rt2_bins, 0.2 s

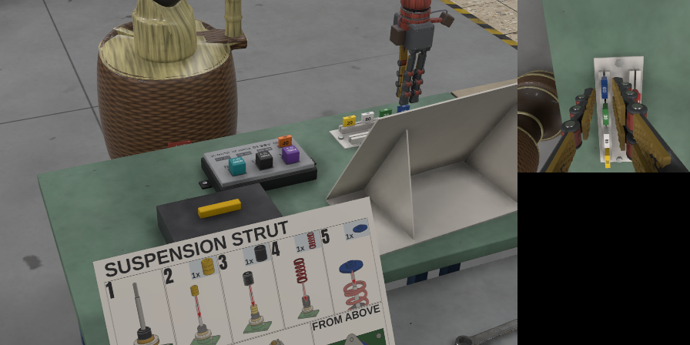R 443 492 895, -1 0 -100, 99 14 -1, 23. Camera 1930 -206 1745, -81 19 -55, 23 97 0

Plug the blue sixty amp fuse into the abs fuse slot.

0 128 128 113 128 128 128 211
